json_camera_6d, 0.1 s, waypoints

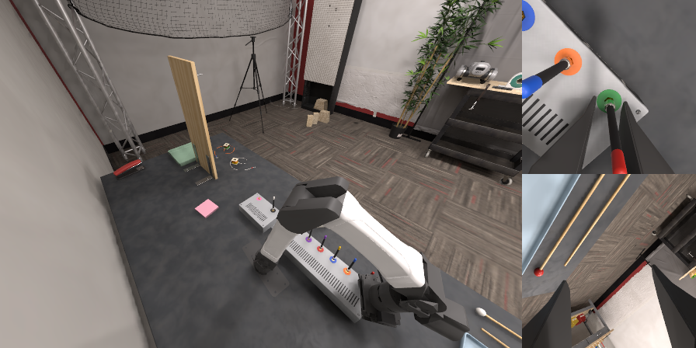R 600 390 281, 59 22 78, -15 -91 38, 75. L 308 324 539, 6 61 79, 97 14 -18, 24. Camera 656, 0 -77 -64
{"right": {"position": [0.600, 0.390, 0.281], "rotation": [-0.796, 0.338, 0.502, -0.150, -0.914, 0.377], "gripper": 0.075}, "left": {"position": [0.308, 0.324, 0.539], "rotation": [0.223, -0.777, 0.588, 0.973, 0.142, -0.181], "gripper": 0.024}}

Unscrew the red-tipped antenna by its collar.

{"right": {"position": [0.600, 0.390, 0.281], "rotation": [-0.796, 0.338, 0.502, -0.150, -0.914, 0.377], "gripper": 0.075}, "left": {"position": [0.308, 0.323, 0.541], "rotation": [0.505, -0.701, 0.503, 0.856, 0.330, -0.399], "gripper": 0.024}}
